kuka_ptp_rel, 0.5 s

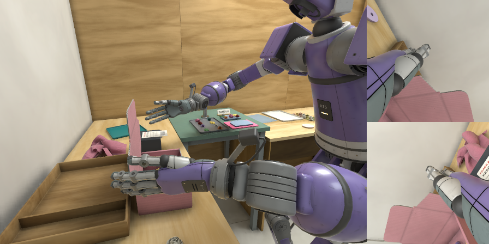R joints 53 67 -50 106 48 10 127, 555 -187 216, 32 93 18, 91 -25 -32, 29, tips 55 104 74, 27 143 97, 4 153 102, -18 145 97. L joints 39 23 2 97 82 -41 59, 602 173 216, 34 -92 18, -91 -27 32, 30, tips 55 -104 75, 27 -143 97, 4 -154 102, -18 -145 97. Torso joints 432. Base. Camera 598 545 387, -13 -94 -30, -99 15 -4

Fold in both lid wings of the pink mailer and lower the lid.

R: PTP_REL {A1 11.51, A2 -7.02, A3 -8.38, A4 -7.75, A5 -3.18, A6 -2.00, A7 3.73}
L: PTP_REL {A1 4.93, A2 -1.93, A3 -2.76, A4 -5.21, A5 -1.40, A6 0.80, A7 -0.82}
L: GRIP(30.3)
